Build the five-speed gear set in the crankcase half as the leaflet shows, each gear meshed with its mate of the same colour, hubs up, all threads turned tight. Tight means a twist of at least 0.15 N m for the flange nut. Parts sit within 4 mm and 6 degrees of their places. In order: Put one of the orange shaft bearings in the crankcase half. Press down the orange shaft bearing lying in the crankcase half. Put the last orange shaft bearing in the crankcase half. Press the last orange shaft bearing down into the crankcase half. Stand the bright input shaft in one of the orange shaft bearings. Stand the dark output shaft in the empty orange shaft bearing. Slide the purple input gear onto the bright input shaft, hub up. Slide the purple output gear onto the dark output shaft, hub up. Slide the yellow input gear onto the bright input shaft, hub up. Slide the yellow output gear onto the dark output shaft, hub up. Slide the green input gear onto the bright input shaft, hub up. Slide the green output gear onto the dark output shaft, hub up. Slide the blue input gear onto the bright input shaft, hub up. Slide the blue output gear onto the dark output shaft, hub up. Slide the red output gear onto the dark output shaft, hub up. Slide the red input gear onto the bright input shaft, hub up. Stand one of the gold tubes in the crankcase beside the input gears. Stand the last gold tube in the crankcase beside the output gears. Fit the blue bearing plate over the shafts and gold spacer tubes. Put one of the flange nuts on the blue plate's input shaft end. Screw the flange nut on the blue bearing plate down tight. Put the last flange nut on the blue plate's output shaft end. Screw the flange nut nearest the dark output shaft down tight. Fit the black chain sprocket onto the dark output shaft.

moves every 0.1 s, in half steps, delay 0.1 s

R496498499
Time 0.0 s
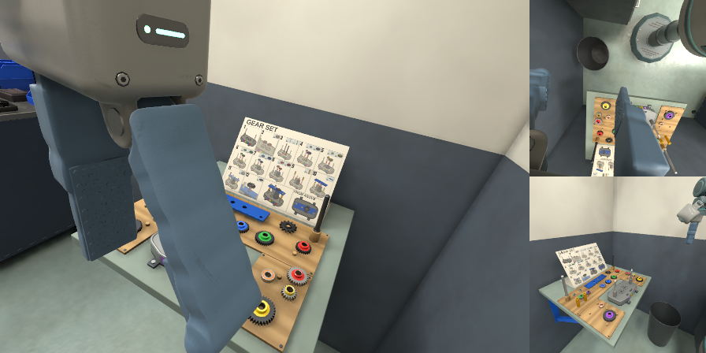C528 R483538284499600500418499557090e408416275

B502498504
B507493515
B514487530
B522480545
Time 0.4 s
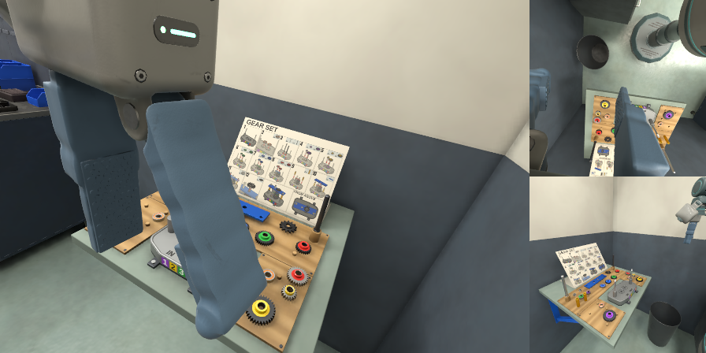C528 R485538287499600500416499555090e410416276

B528475557
R500498503 B533470567
B537468574
B539466578
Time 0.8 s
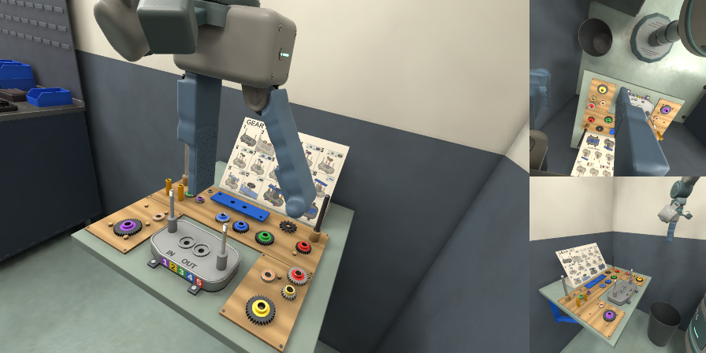C528 R495538311499600500408499540090e421416286

B539467578
B537468574
B533471567
B528475557
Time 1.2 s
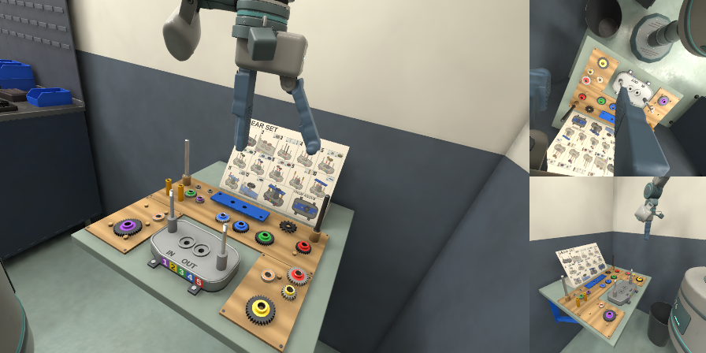C528 R501538344499600499402499519090e434416304

B522481545
B515487531
B507493515
hold
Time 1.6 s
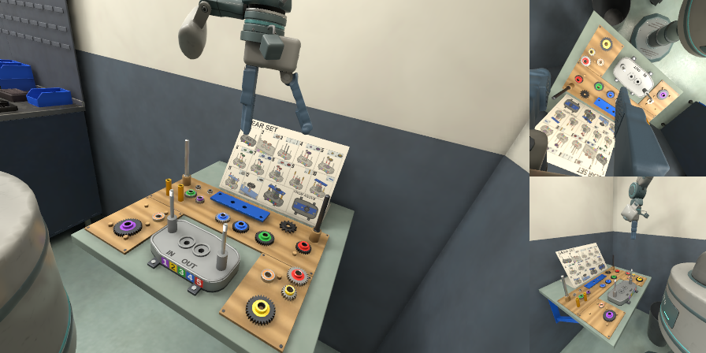C528 R502538362499600499400499508090e440416316

hold
hold
hold
hold
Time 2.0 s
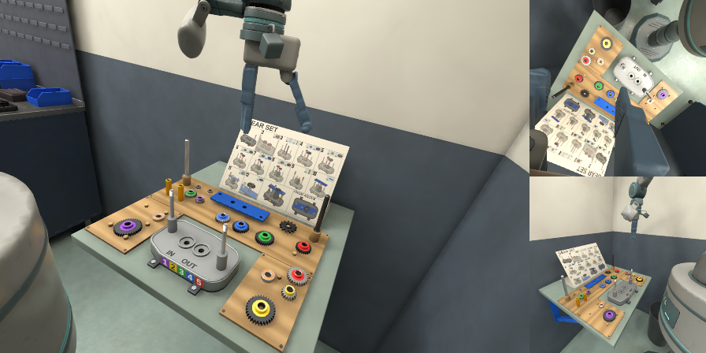C528 R502538362499600499400499508090e441416316

R497496497
hold
Re497508497
Re495514496
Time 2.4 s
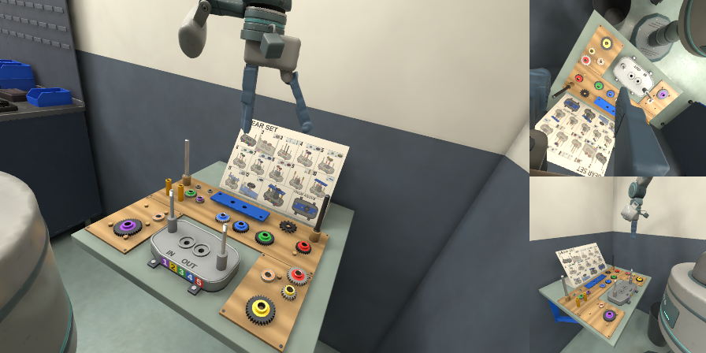C528 R502538362499600499400499508090e441416316

Re492518493
Re490520494
Re490522494
Re488526492
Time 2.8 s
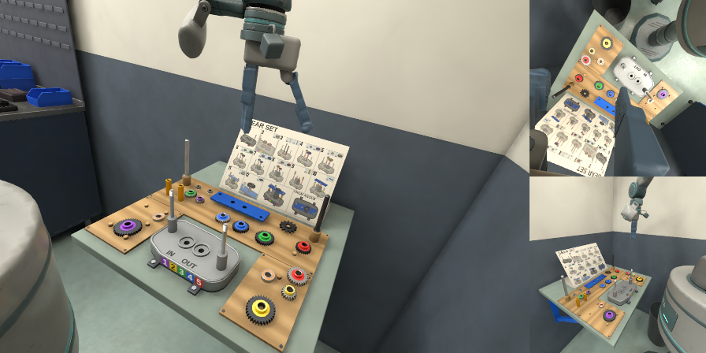C528 R502538362499600499400499508090e439419315

Re488528492
Re487532491
R497496497e487534491
R497496497e485536490
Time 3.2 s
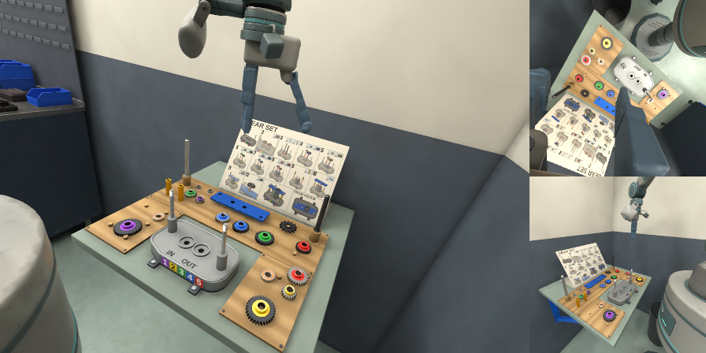C528 R502538362499600499400499508090e436424313

Re485538490
Re487540491
Re488540492
Re488540492
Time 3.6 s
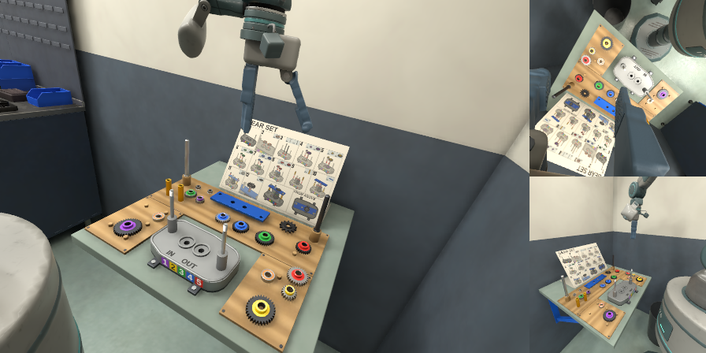C528 R502538362499600499400499508090e433432311

Re488540492
Re490542494
Re490542494
Re490542494
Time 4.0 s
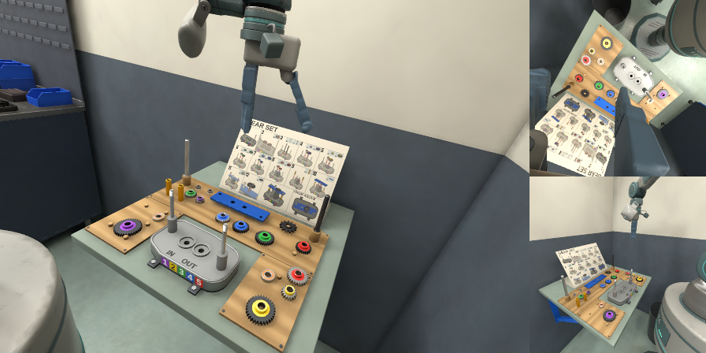C528 R502538362499600499400499508090e430440309

R497498497e492542493
Re494542495
Re494542495
Re494542495
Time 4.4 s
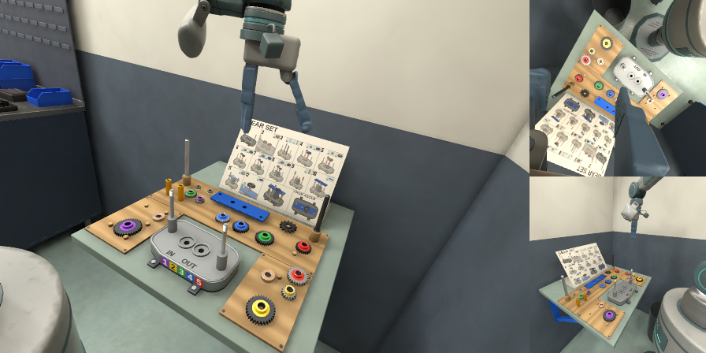C528 R502538362499600499400499508090e428449307

Re495542496
Re495542496
R497498497e497536497
Re498528499
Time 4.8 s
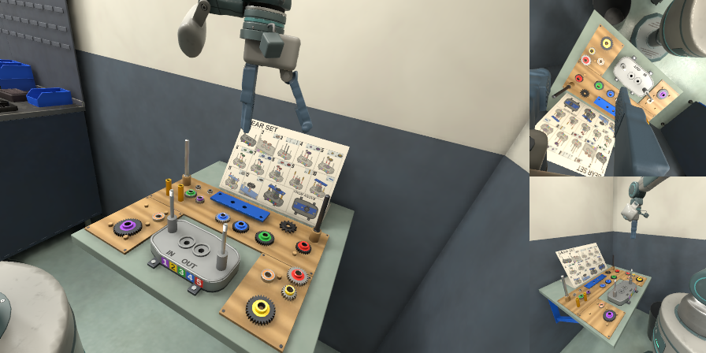C528 R502538362499600500400499508090e427457306

Re500520500
R497500497e500516500
Re500514500
hold
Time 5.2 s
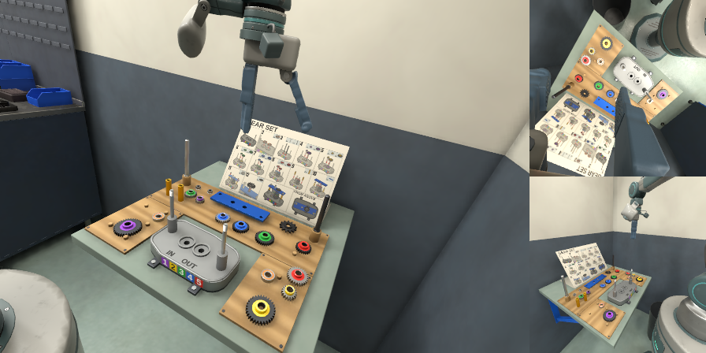C528 R502538362499600499400499508090e426462306

hold
hold
hold
R471506515
R444516531500500503460
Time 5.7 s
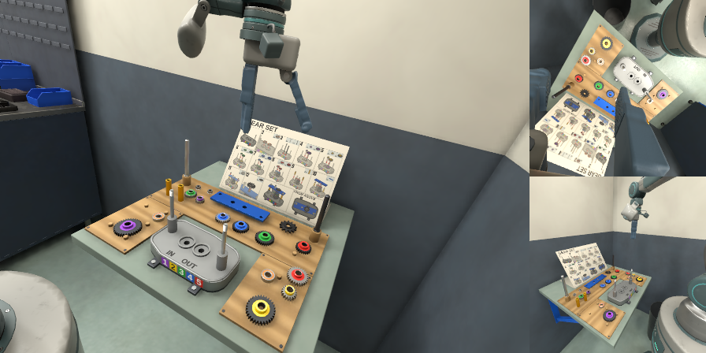C528 R502538362499600499400499508090e426463306

R424532545500498503460
R420548549502498504460
R420560549502500504460
R422566546502500504473
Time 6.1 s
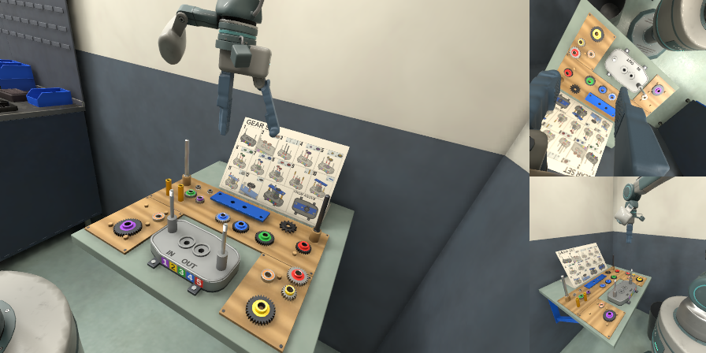C528 R489544370498600499400498507069e423462306

R425570543
R426574542502500504500
R429578541502500504500
R432580541502500504500
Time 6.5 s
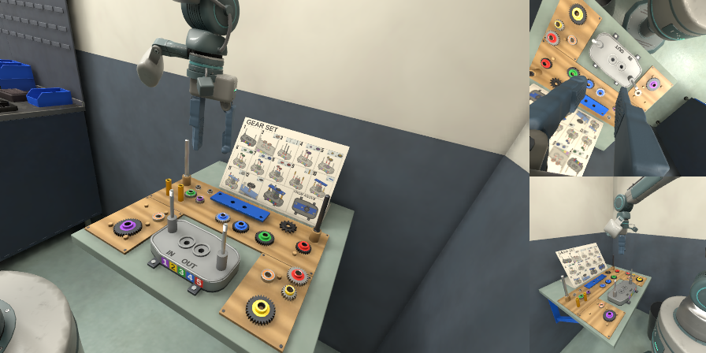C528 R474559379496600499400496507042e422463309

R433580540502500504500
R434582538502500504500
R439584537
R439586537502498504500
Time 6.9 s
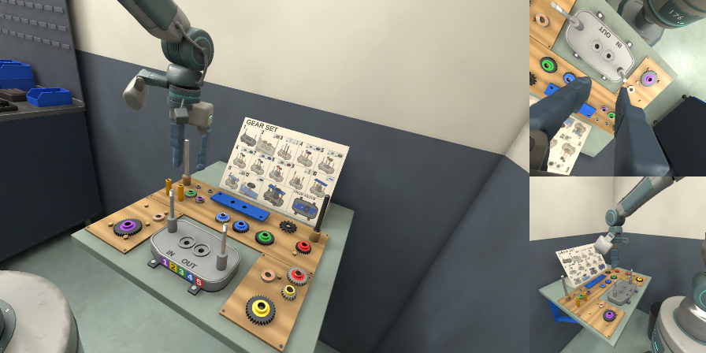C528 R460576388494600499400494507042e423464317

R440586535
R441588534503500503500
R444590533503500503500
R447592533
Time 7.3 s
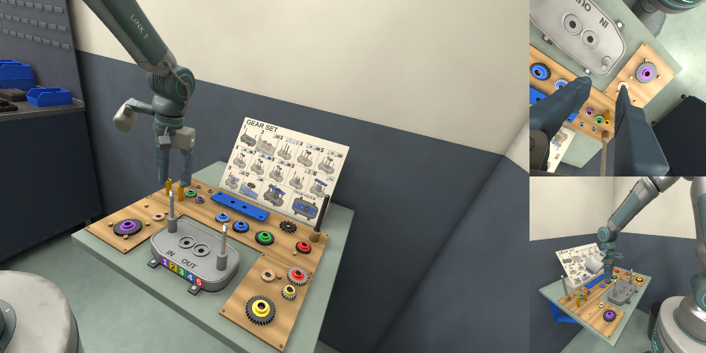C528 R448594395492600499401492507042e425468329

R451594532502500504500
R455592527
R467582519
R479566511
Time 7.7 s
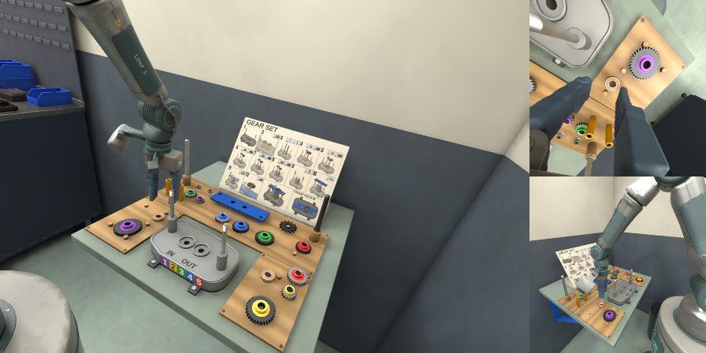C528 R438613402490600499401490507042e426476344

R490536505
hold
hold
hold
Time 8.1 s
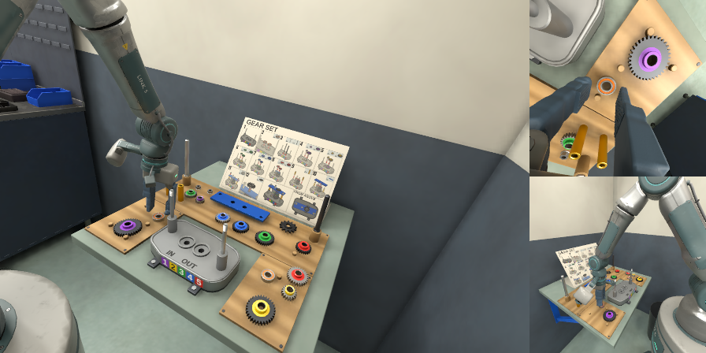C528 R436622404490599499401490506042e427480351

R498498499
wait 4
R500496497
hold
hold
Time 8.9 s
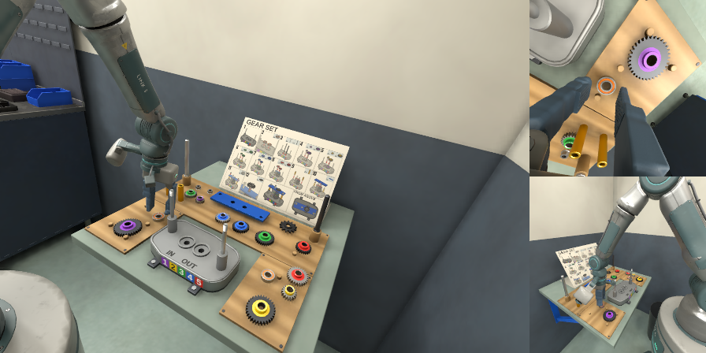C528 R436622404490599500401490507042e427480351

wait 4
R498516496
R497532495
R497538495
R497528497
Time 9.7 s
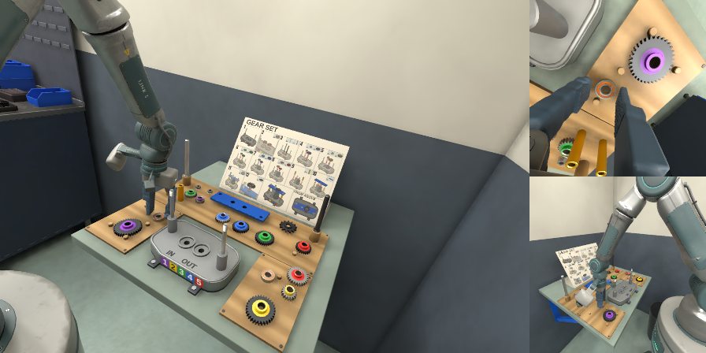C528 R435627403490599500401490507042e427482353

R500514497
hold
R503498497
R501498498500500500481
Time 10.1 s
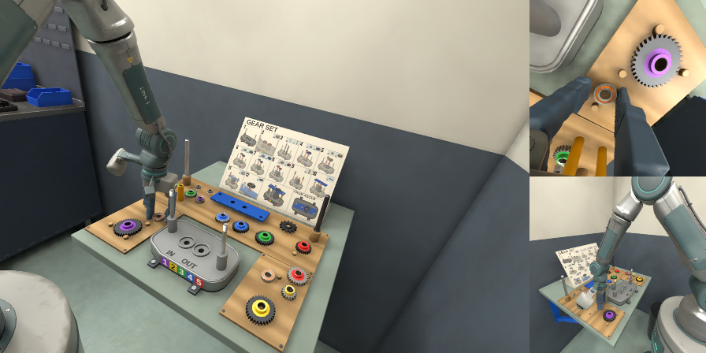C528 R436630403490599500401490506042e428484355

hold
hold
hold
hold
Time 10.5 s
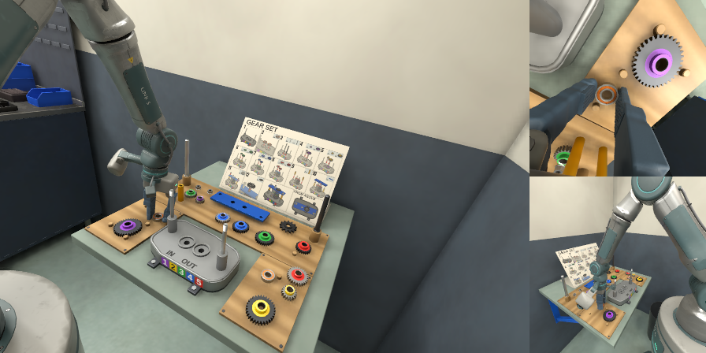C528 R436630403490599500401490507033e428484355

hold
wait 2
R498468499
R501438498
R513416501501496498500
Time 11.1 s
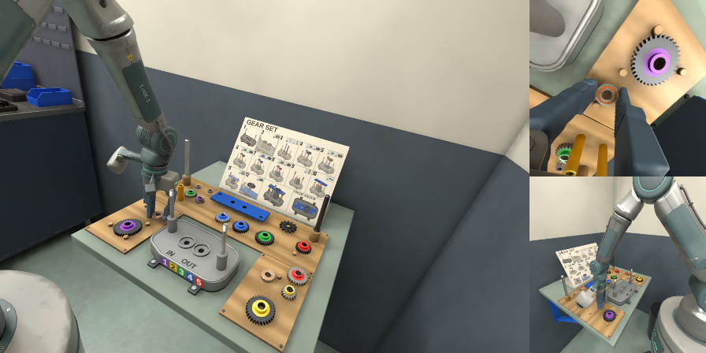C528 R436626403490599500401490507033e428483354

R529418504500492500500
R555426511500486500500
R574438512499482502500
R590450507500476500500
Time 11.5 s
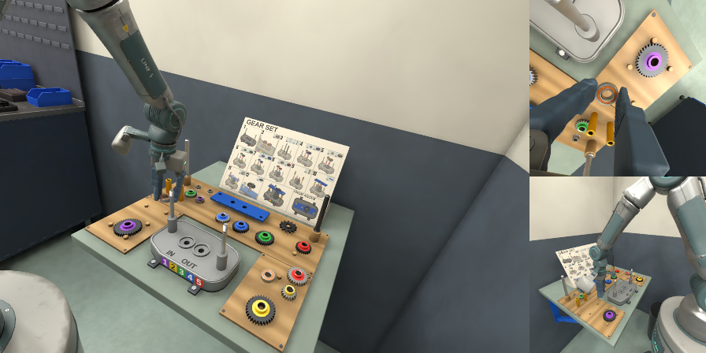C528 R444611405490599500401490499033e428476345

R593458497498472499500
R588468479500468497500
R577476461498466499500
R558488440498464499500
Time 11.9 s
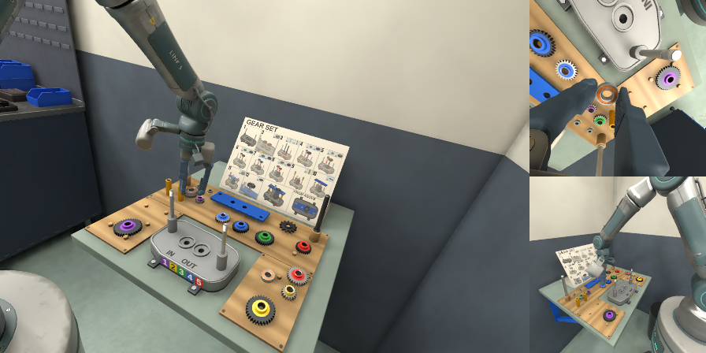C528 R462603403489599498403489479033e434476342

R539500422498464499500
R517514408500466497500
R501526402500470497500
R487540406498476499500
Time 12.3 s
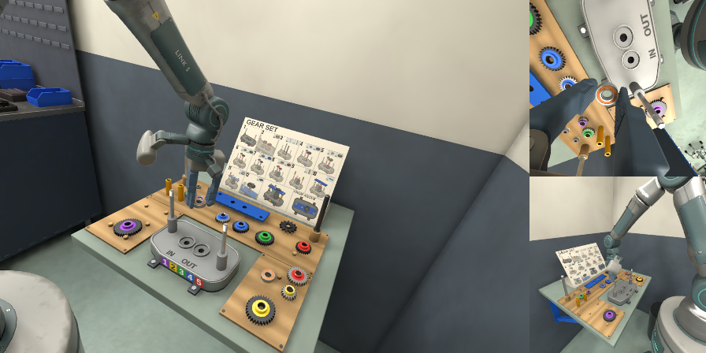C528 R469604387491599495411490456033e437473335

R482552418497480500500
R485556441497486500500
R491552468
R493532486500498500500
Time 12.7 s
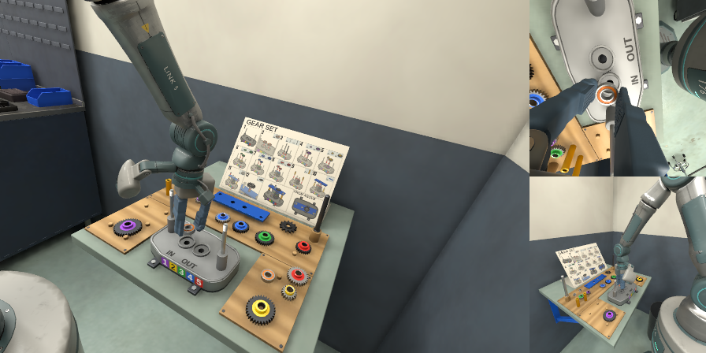C528 R467615373491599493417489445033e439473332

R497510495
hold
hold
hold
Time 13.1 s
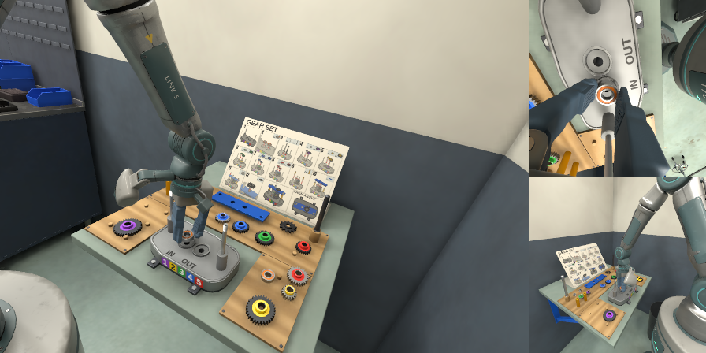C528 R466618372491599494418489444033e440474334

hold
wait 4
R497508500
R497518503
R499520502
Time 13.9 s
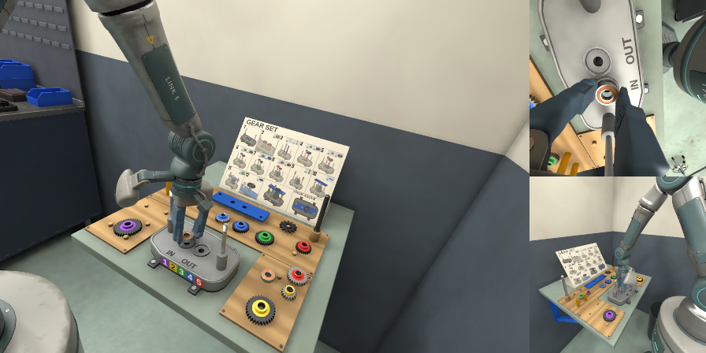C528 R466619372491599493417489445033e441474334

R498514499
R497506497
hold
hold
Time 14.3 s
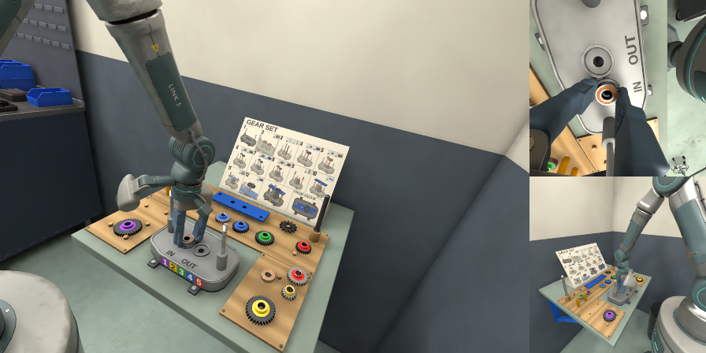C528 R466622372491599494417489445033e442476337

R498498499
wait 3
R498498499500500500511
hold
hold
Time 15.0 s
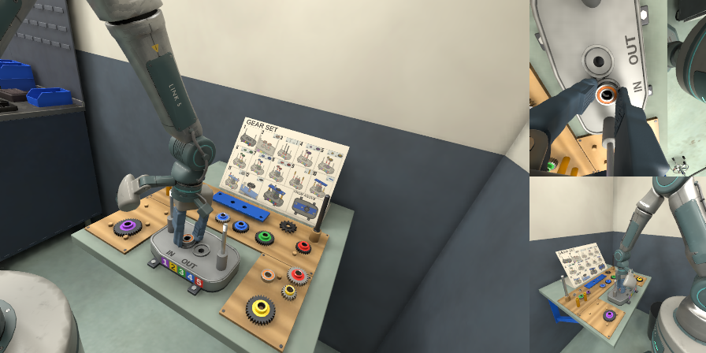C528 R466622372491599493418489445033e442476337

hold
hold
hold
R495490496
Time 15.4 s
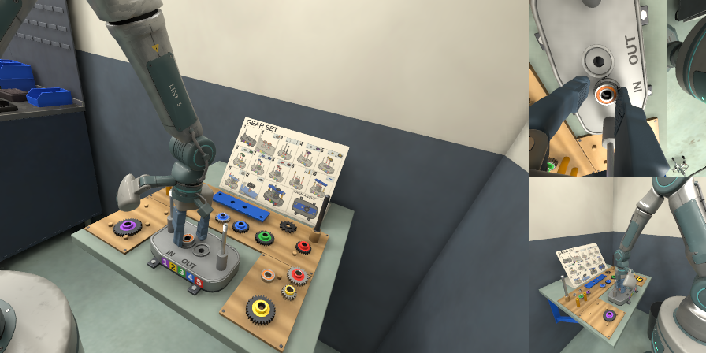C528 R466622372491599493418489445044e442476337

R493484496501500498500
R502478501504500495500
R515480510506500490500
R525488517508500488500
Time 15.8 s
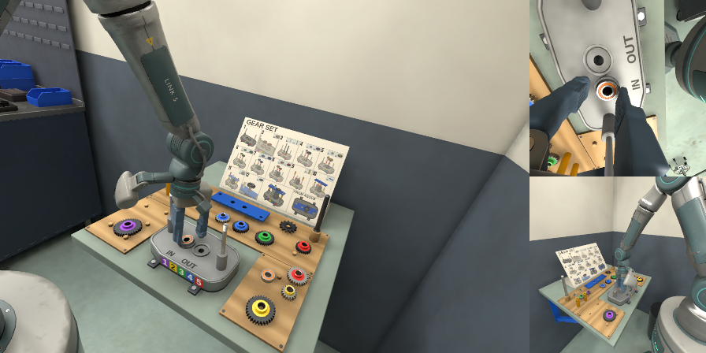C528 R467619373493600495417492444044e441475335

R525500517508500488500
R518514510
R506524502503500497500
R498530499501500498500
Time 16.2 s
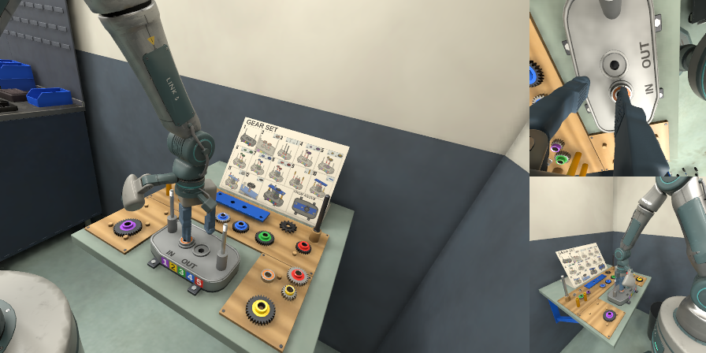C528 R471620376499600499417499444044e441475335

R497530497
R497532497
hold
hold
R497500497
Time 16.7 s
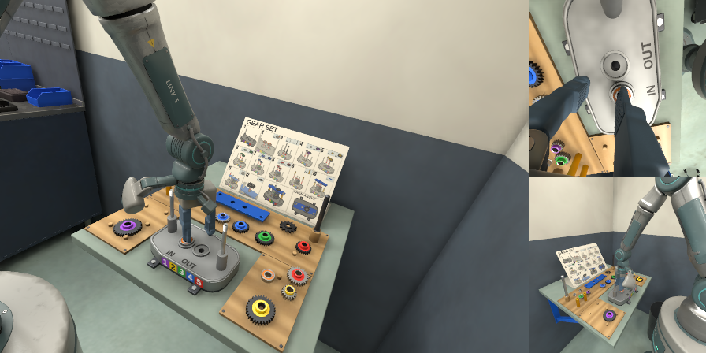C528 R471621376500600500417500444044e441475336

R500470497499498502500
R522442496499492502500
R549428490499484502497
R581446486497474503500
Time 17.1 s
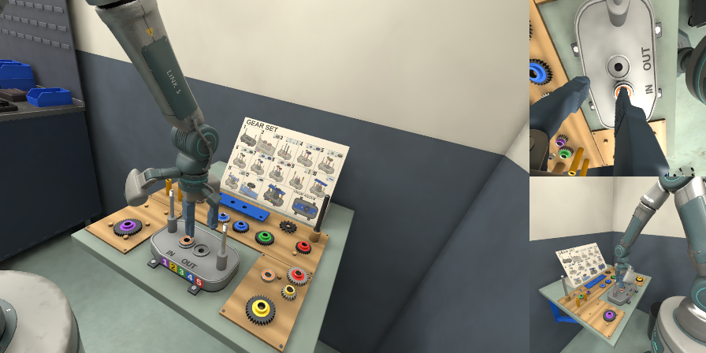C528 R474614376499600499419499441044e440473332

R600472484497466503500
R609496476495462503500
R607508466495462503500
R605518456494462500500
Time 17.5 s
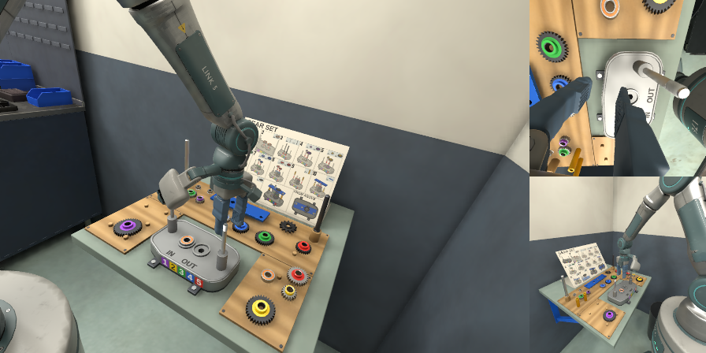C528 R494609372496600496435495424041e447475329

R600524450494462500500
R594532444494464500500
R587538443494466500500
R568542450496472499500
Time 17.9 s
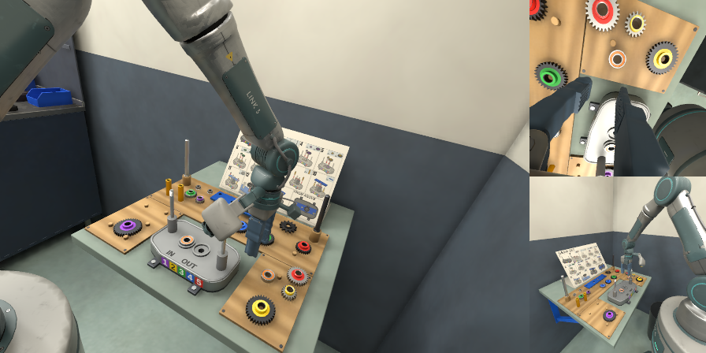C528 R515615362495600492457491410041e461482329

R546540463497480497500
R521526479
hold
R498498496498500499500
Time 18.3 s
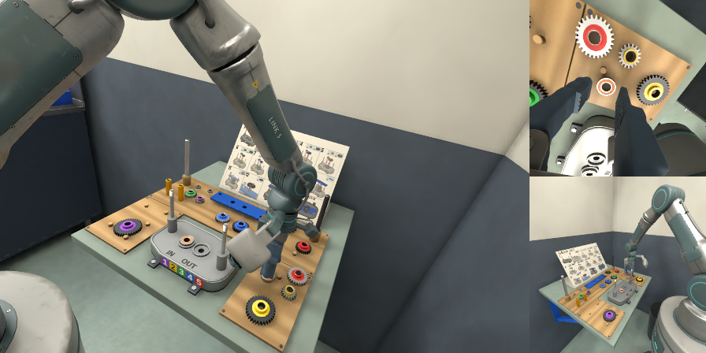C528 R523622356496599490469490406041e469488329

hold
R498498499
hold
hold
